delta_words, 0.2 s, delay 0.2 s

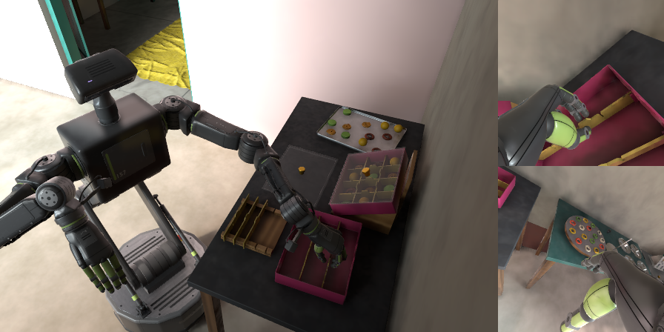R -357 816 505, 0 100 0, 69 0 -73, 96, tips 15 -12 123, 21 106 124, 4 106 125, -13 107 122, -28 104 102. L 227 1011 638, 11 99 2, -93 9 36, 14, tips 15 -32 124, 24 -62 126, 6 -62 126, -10 -41 63, -22 -40 56. Base. Camera 1053, -1 69 72, 100 2 0

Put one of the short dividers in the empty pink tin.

L left 4 up 32 away 2 open 1t500501500i500499500m500499500r500500503l501500503 B500500500
